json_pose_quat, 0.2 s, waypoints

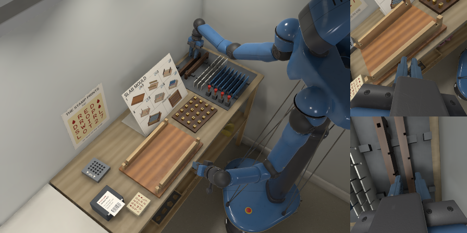R 490 -654 90, 12 18 -98, 83 -56 0, 30. L 489 222 152, 44 -65 -62, -88 -18 -45, 10. Base. Camera 598 1040 1580, 0 -62 -79, -100 -2 2
{"right": {"position": [0.490, -0.654, 0.090], "rotation": [0.051, -0.879, -0.464, -0.095], "gripper": 0.030}, "left": {"position": [0.489, 0.222, 0.152], "rotation": [0.079, 0.635, -0.637, 0.430], "gripper": 0.010}, "base": [0.000, 0.000, 0.000]}

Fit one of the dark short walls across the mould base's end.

{"right": {"position": [0.490, -0.654, 0.075], "rotation": [0.049, -0.879, -0.464, -0.096]}, "left": {"position": [0.489, 0.221, 0.152]}}
